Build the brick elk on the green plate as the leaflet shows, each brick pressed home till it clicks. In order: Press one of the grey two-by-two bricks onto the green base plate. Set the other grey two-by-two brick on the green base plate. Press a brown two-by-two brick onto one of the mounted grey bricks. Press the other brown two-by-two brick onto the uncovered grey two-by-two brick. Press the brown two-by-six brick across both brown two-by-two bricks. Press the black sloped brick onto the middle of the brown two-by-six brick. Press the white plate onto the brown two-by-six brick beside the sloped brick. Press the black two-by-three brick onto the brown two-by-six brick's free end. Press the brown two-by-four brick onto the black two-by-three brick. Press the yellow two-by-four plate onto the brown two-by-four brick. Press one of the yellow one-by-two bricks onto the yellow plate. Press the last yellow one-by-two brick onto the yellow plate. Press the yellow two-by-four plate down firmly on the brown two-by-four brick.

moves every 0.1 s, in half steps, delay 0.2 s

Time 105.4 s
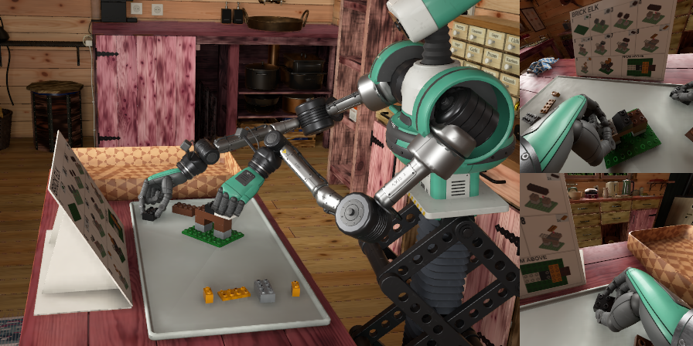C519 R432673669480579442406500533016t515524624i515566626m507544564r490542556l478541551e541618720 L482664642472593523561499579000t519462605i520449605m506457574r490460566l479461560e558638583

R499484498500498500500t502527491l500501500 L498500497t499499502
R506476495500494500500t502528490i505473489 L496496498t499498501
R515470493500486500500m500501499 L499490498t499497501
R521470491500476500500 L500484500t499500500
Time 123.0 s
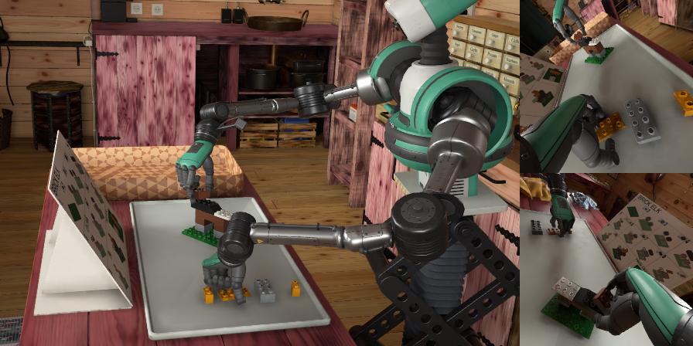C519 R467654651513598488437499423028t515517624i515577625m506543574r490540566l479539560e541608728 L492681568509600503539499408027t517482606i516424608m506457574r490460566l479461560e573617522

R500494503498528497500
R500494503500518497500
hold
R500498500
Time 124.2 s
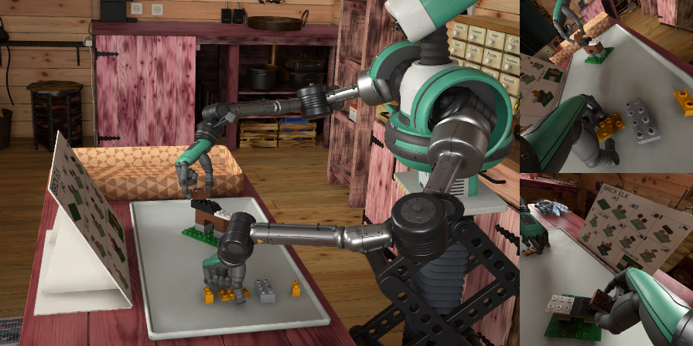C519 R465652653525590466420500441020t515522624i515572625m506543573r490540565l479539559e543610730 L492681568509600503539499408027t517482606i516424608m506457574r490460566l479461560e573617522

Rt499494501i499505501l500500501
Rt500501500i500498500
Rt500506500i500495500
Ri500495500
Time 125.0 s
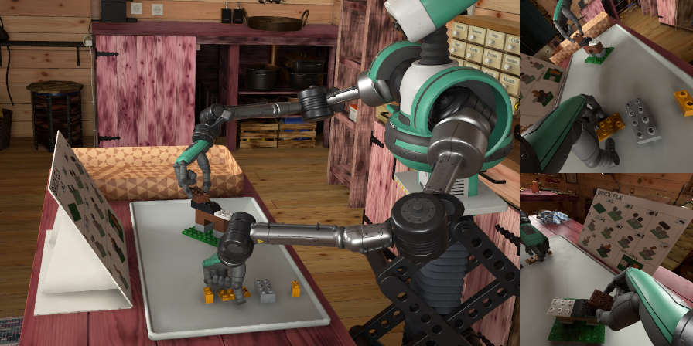C519 R465652652527589462419499441016t515525624i515570626m506543574r490540566l479539560e543611729 L492681568509600503539499408027t517482606i516424608m506457574r490460566l479461560e573617522

Rt503528491i504473490
Rm500500497r500500497l501501497
Ri504473490m500500497r500500497l501500497
Rm500500497r500500497l500500498
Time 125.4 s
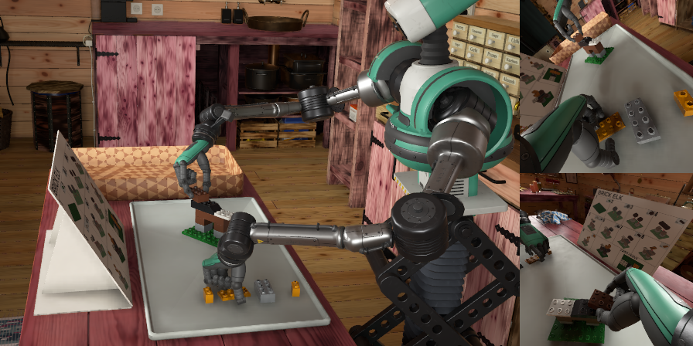C519 R465652653527589462419499441013t515527624i515568625m507543571r490540563l479539557e543611729 L492681568509600503539499408027t517482606i516424608m506457574r490460566l479461560e573617522

Rm500500497r500500497l500500498
hold
Rt502527490m500500497r500501497l500501498
R500498500
R500496500m500500497l500501498
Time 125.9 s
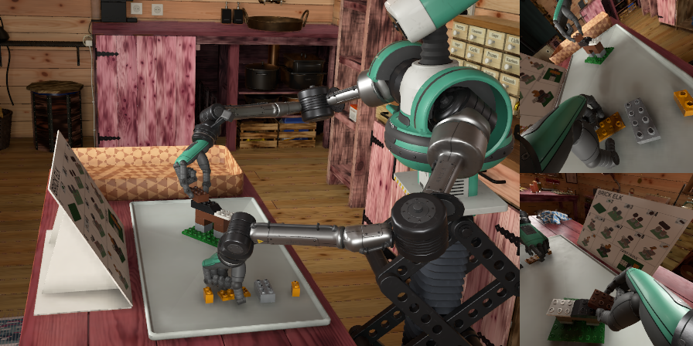C519 R465652653527589462419499441013t515527624i515567625m507543567r490540559l479540553e543611729 L492681568509600503539499408027t517482606i516424608m506457574r490460566l479461560e573617522

R502492499503498500500m500501498r499501499e497490502
R503492498507490505500e492486499
R503494495513482513500
R507498492515476516500m500501499r500501499l500501499
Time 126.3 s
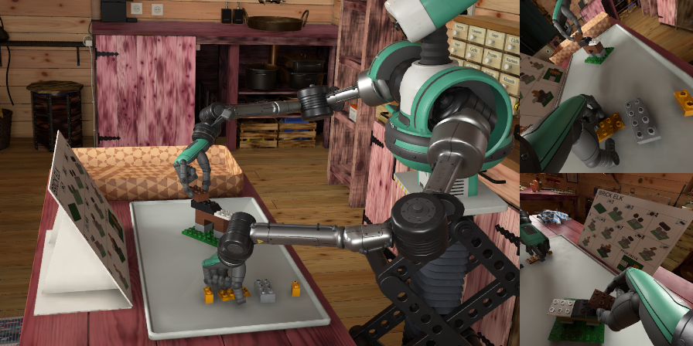C519 R465651652527590465421500439013t515527624i515568625m507544564r490542557l478541552e542609730 L492681568509600503539499408027t517482606i516424608m506457574r490460566l479461560e573617522

R508500494518474516500
R509502495518474516500
R508500494515476516500
R505500496510484510500
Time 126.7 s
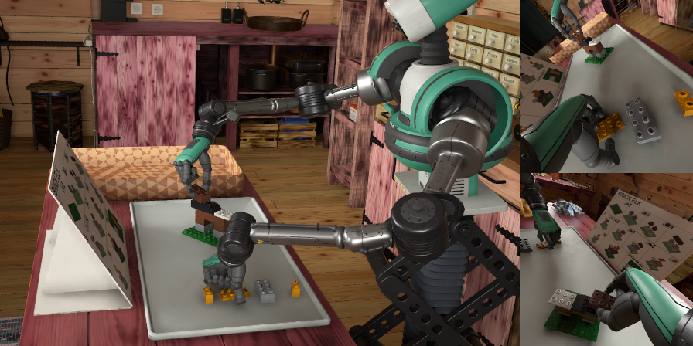C519 R467651652520596480433499426014t515527624i515568625m507545563r490542556l478542551e540608728 L492681568509600503539499408027t517482606i516424608m506457574r490460566l479461560e573617522

hold
hold
hold
R500498503492496493500
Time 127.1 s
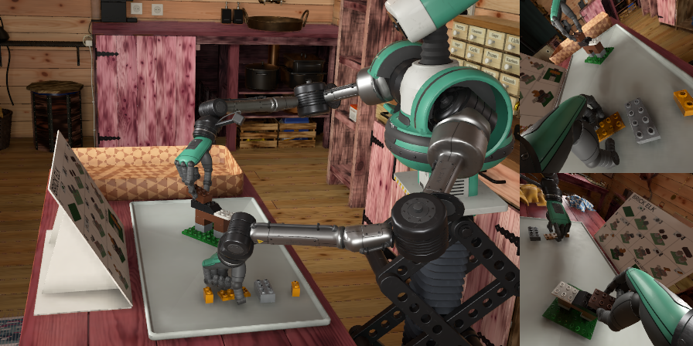C519 R467651652517597486438500421014t515527624i515568625m507545563r490542556l478542551e540607727 L492681568509600503539500408027t517482606i516424608m506457574r490460566l479461560e573617522

R501498507487494487500
R499502508485494484500
R498504507486494486500
R498504504
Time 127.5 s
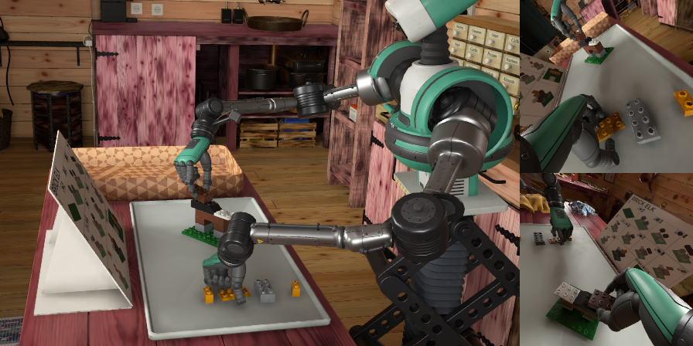C519 R467651652525595480441498419014t515527624i515568625m507545563r490542556l478542551e539608726 L492681568508600503539499408027t517482606i516424608m506457574r490460566l479461560e573617522

hold
R501500502500500500500
hold
hold
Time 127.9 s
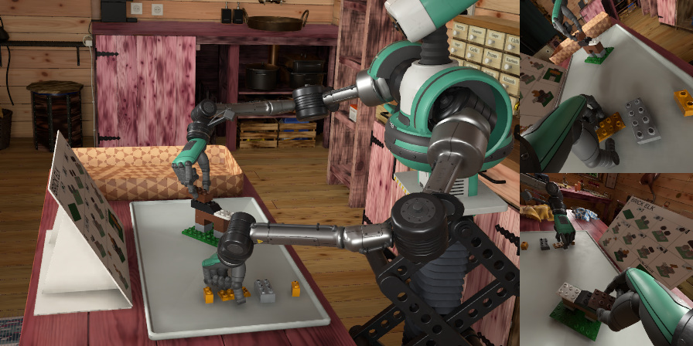C519 R467652653529593477442497418014t515527624i515568625m507545563r490542556l478542551e539609725 L492681568508600503539499408027t517482606i516424608m506457574r490460566l479461560e573617522

hold
R498498501496500495500
R497498500493500491500
R497500500494500492500
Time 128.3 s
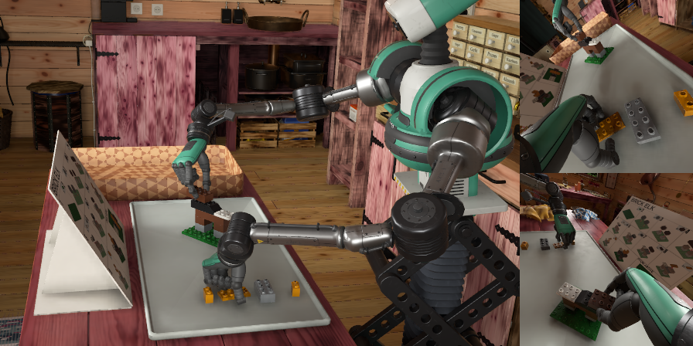C519 R467652653530592476442497418014t515527624i515568625m507545563r490542556l478542551e539609724 L492681568508600503539499408027t517482606i516424608m506457574r490460566l479461560e573617522

R500504500
R501506502
R500506500
R500508500
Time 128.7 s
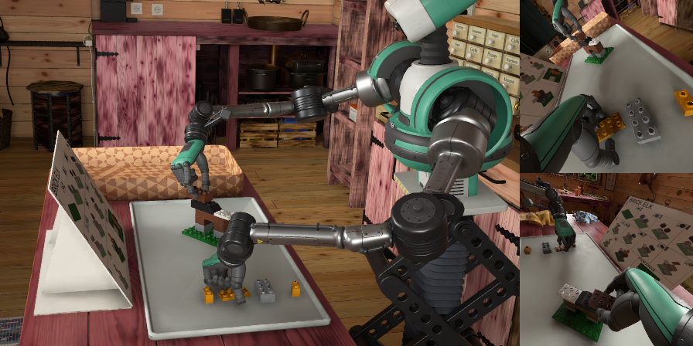C519 R467652653533591473442497419014t515527624i515568625m507545563r490542556l478542551e538610723 L492681568509600503539499408027t517482606i516424608m506457574r490460566l479461560e573617522

R500510500
R500514500
R500516500502500499500
hold
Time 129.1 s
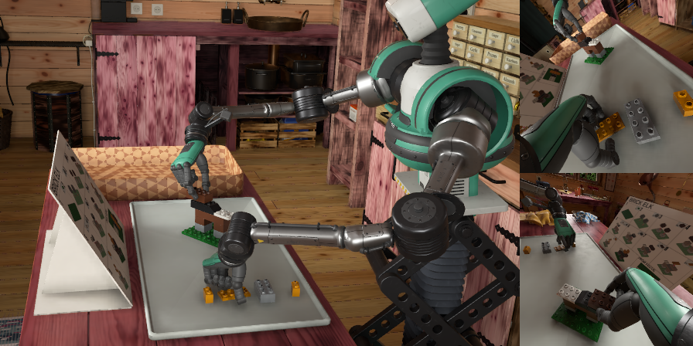C519 R467653653533591473442497419014t516527624i515567625m507545563r490542556l478542551e538610723 L492681568508600503539500408027t517482606i516424608m506457574r490460566l479461560e573617522

hold
R503520500t502529489i505471488r500501500
R503526500t502531488i505469487
R503528500t502532488
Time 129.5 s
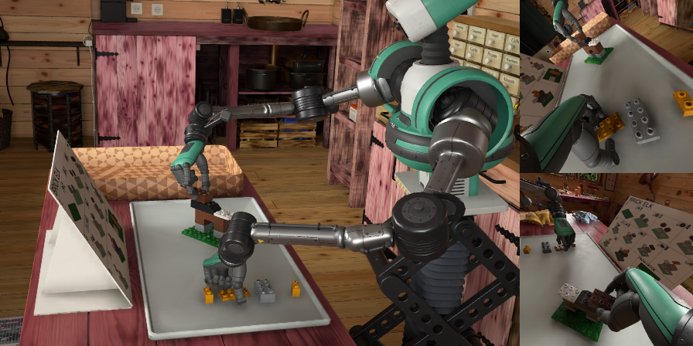C519 R467653653533591473442497419014t515527624i515567625m507545563r490543556l478542551e538610722 L492681568508600503539500408027t517482606i516424608m506457574r490460566l479461560e573617522

R503528500
Rt502532487i504469487
hold
hold
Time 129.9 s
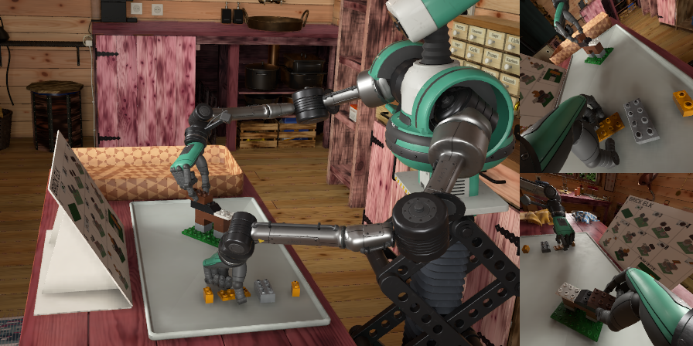C519 R466654653532591473442496419014t517527624i517567625m507545563r490543556l478542551e538610722 L492681568508600503539500408027t517482606i516424608m506457574r490460566l479461560e573617522

R503516500t501526491i503475491 Lt500496500i501505500
R503506500t500518495i502482495
R501502502t500506499i501494499 Lt500496500i501505500
R501502502t501500500i501500500 Li500505500
R501500502t501499500i501501500 Lt500498500i500505500
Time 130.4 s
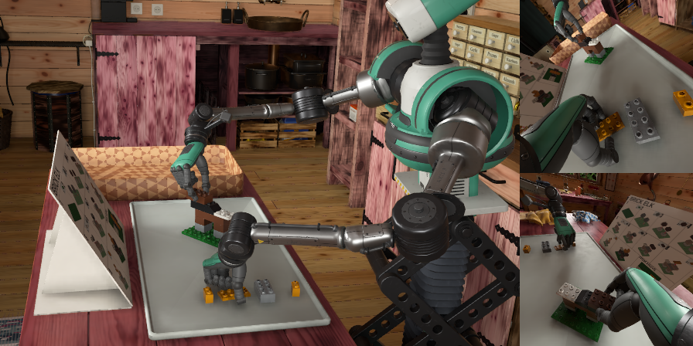C519 R467653653533591473442497418015t516526624i515567625m507545563r490543556l478542551e538610722 L492681568509600503539500408020t516478606i517429608m506457574r490460566l479461560e573617522

R503498500t501499500i501501500 Li500505500
R502492499t500498500i500501500 Lt501497500i501505500
R500486500t500493500i500505500m500499502r500499501l500499501 Lt500499500i500501499
R500478500t499494500i499506500m500499505r500500503 Lt500498499i500502498m500500499l500500499
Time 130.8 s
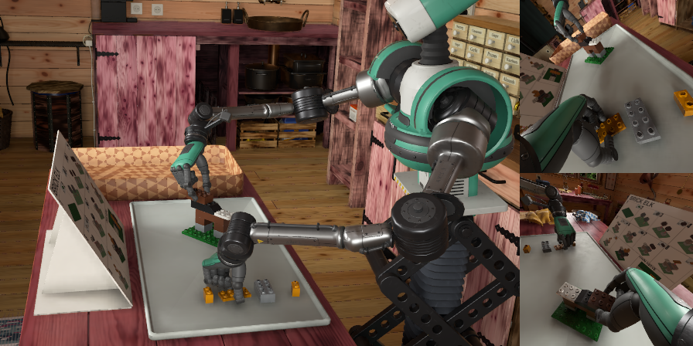C519 R467653653533591474442498419018t516524624i516570625m507545563r490543556l478542551e538610723 L492681568508600503539500408016t517477607i517434608m506457574r490460566l479461560e573617522

R501472502t499502500i500498500m500499511r500497510l501497509 Lt500496498i501505497m500500497r500500497l500500497
R512466516498500497500t499507500i500494500r500498508l501498508 L501494502t500494498i501507498
R530468535495500491500t500502500i500499500r500499506 L500488503t500495498m500500497r500500497l501500497
R550482557492500483500t500501500i500499500r500500502e534492552 L495476514500498500500i501507497m500500497r500500497l501499497
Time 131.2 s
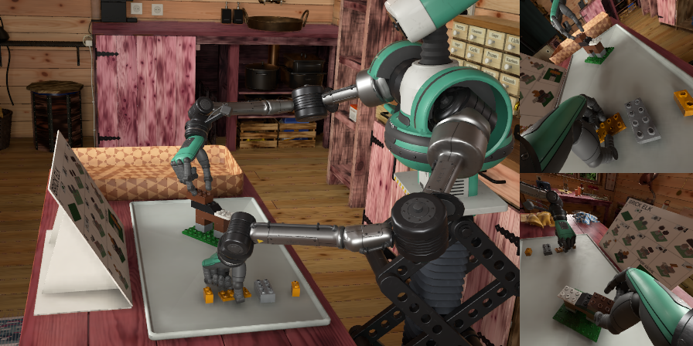C519 R468648654534590473442497419019t515523624i515571625m507543572r490540564l479539558e539609724 L492681568509600503539499408015t517476607i517433608m506457572r490460563l479461557e573617522

R564496572488500479500t500505499i500495499m499500500r500500499l500500499 L492468529500496500500m500500497
R565508573488500479500t500501500i500498500r500499500l501500500 L487462551500492500500m500500497r500500497l500500498
R555512564490500480500t500502500i500497500r499500500 L483458572500488500500m500500497r500499497l500500498
R539510546493498485500t500498501i500502501m500500501r500500501l500500501 L477456587501484502500e470498516
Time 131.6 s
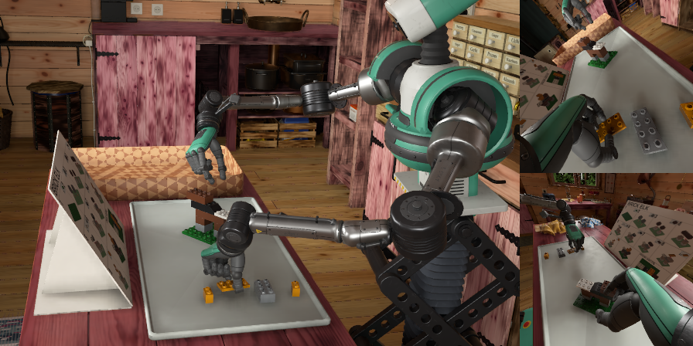C519 R480646667544584467442499419014t515527624i516568625m506544574r490540565l479539559e547608736 L490675574508600503542499409015t517475607i517433608m506457568r490460560l479460554e571616522

R526508530495498491500 L474458594501482502500m500500497r500499498l500499498
R514504514 L473460595500482500500
R507502505500500497500t500499500 L473460598502482499500
L474462599503482500500m500499498r500499499l500499499
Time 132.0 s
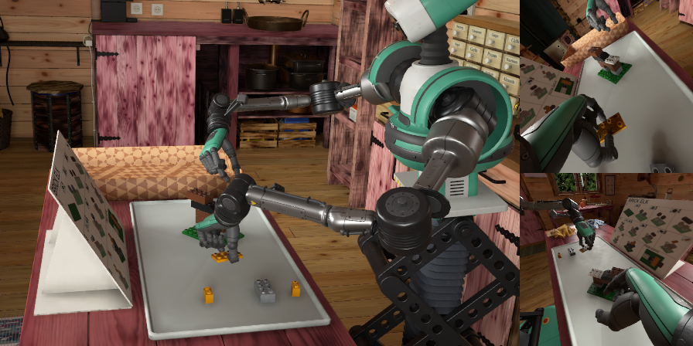C519 R486647674550579465442500418017t515525625i516570626m506543574r490540566l479539560e552608740 L485666592508600504553500415015t517475607i517433608m506456565r490459558l479459552e564616527

L474464599501482502500
L474466599501482502500
L472466601500482500500r499499499
L472468601500482500500
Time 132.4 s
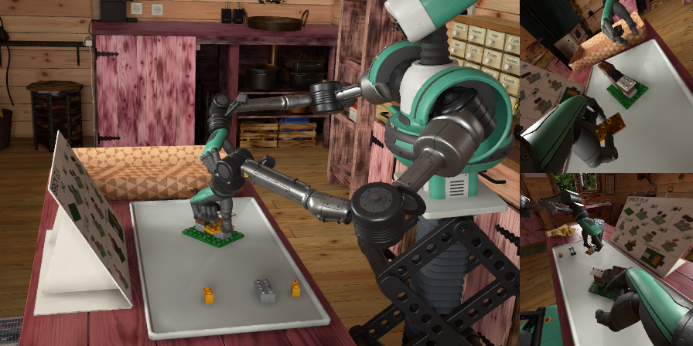C519 R486647674551579465442501418017t515524625i516570626m506543574r490540566l479539560e552608740 L480659613507600506563500422016t517475607i517433608m506455563r490458557l478458551e554618538

L474470599500482500500e452490568
L474472599501482502500e457486572
L474476597501484502500e461486576
L478484586501486502500
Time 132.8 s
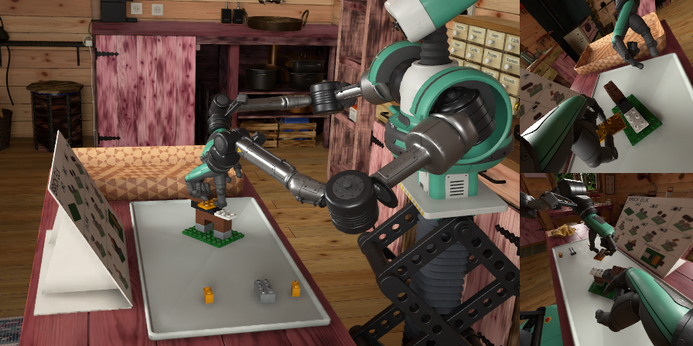C519 R486647674551579465442501418017t515524625i516570626m506543574r490540566l479539560e552608740 L474653634507600507572500431016t517475607i517433608m506455563r490458556l478458551e544616552

L483492572500488500500
L487500551501492502500
L491506530501494502500
L497508512
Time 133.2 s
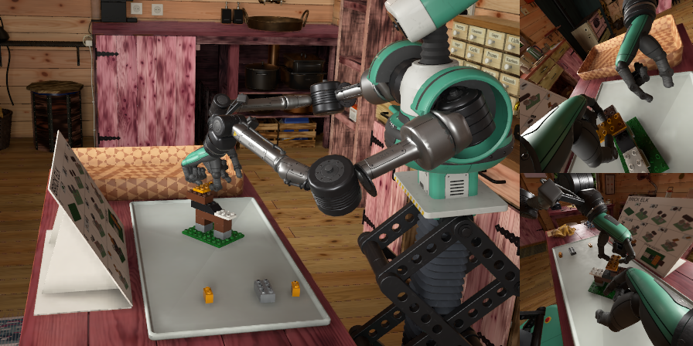C519 R486647674551579465442501418017t515524625i516570626m506543574r490540566l479539560e552608740 L470650649506600508578500437016t517475607i517433608m506455563r490458556l478458551e539614566

hold
hold
hold
hold
hold
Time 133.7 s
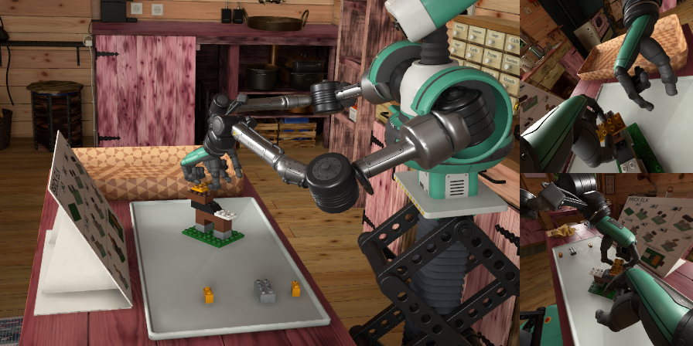C519 R486647674551579465442501418017t515524625i516570626m506543574r490540566l479539560e552608740 L469651651505600508579501438016t517475607i517433608m506455563r490458556l478458551e539614567

L502498499
hold
hold
L502500499
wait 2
L499504496500504497500
L499508493503508495500
L498512494
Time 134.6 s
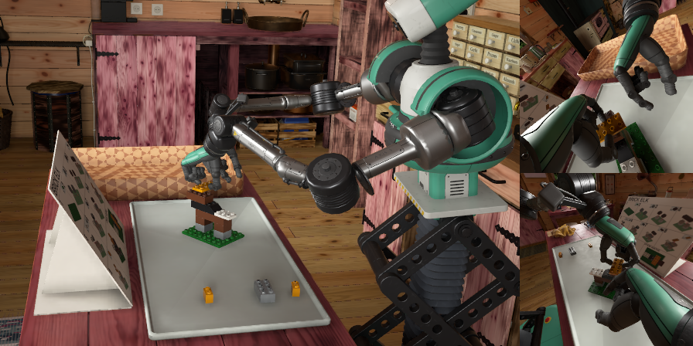C519 R486647674551579465442501418017t515524625i516570626m506543574r490540566l479539560e552608740 L469652651506599508578500438016t517475607i517433608m506455563r490458556l478458551e539614567

L500514497502504499500
L500512500
L500510500t498495497r500499500
L500510500
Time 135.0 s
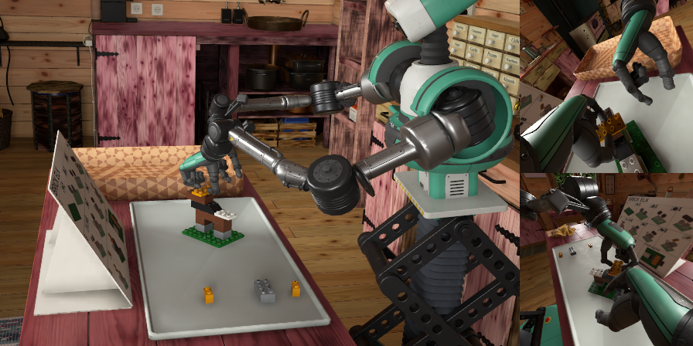C519 R486647674551579465442501418017t515524625i516570626m506543574r490540566l479539560e552608740 L469654650508599509576500435016t517475607i517433608m506455563r490458556l478458551e540615567

L500514500
L500514500
L500516500
L500514500
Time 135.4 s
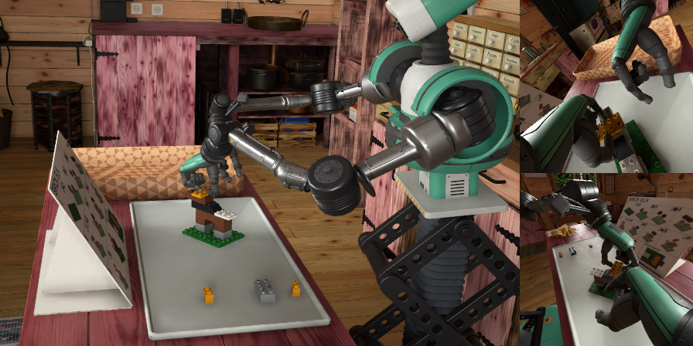C519 R487647674551579465442501418017t515524625i516570626m506543574r490540566l479539560e552608740 L469655650508599510576500435016t517475606i517433608m506455563r490457556l478458551e540616567

hold
hold
L500508500t500498499i501504499
L500502500t500499500i500501500
L500500500t500501500i500499500
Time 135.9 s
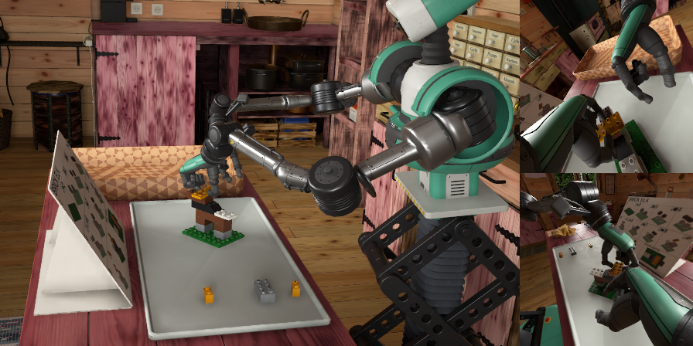C519 R487647674551579465442501418017t515524625i516570626m506543574r490540566l479539560e552608740 L469655650508599510576500435016t517475606i517433607m506455563r490457556l478458551e540616567

L500498500t500502500i500498500
L500496500t499503500i499497500
L502492499t501497500i500503500m500501511r500503510l501503508
L503490500t501495500
